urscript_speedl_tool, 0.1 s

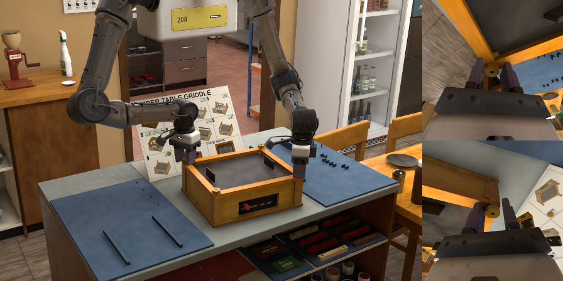R -87 718 1564, 1 100 0, -81 1 59, 36. L 283 717 1469, 0 100 1, 19 -1 98, 36. Base. Camera 846, 0 38 92, 100 0 0

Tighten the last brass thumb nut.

speedl(in_tool([0.000, -0.005, -0.001, -0.05, 0.02, -0.34]), a=5) # right
rq_move(255) # right
speedl(in_tool([-0.006, 0.006, -0.006, 0.00, -0.03, -0.40]), a=5) # left
rq_move(255) # left
set_base([0.000, 0.000, 0.00])
